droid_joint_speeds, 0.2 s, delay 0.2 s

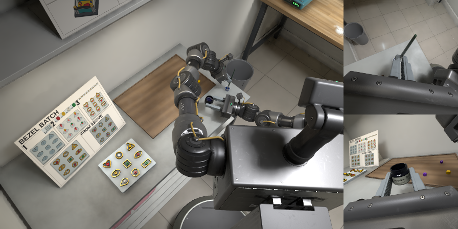R joints 47 10 -98 64 20 23 -124, 539 142 88, 26 97 0, 97 -26 0, 42. L joints 65 6 -53 33 -68 -4 20, 675 38 101, 11 -64 -76, -98 -17 0, 5. Torso joints 861. Base. Camera -264 350 1267, 52 -2 -86, 4 -100 4

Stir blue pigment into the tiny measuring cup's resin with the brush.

[0.00, -0.01, -0.01, 0.01, -0.01, -0.03, -0.01, 0.70, -0.21, 0.26, 0.24, 0.63, -0.09, -0.29, 0.20, 1.00, -0.001, 0.000, 0.000, 0.00]
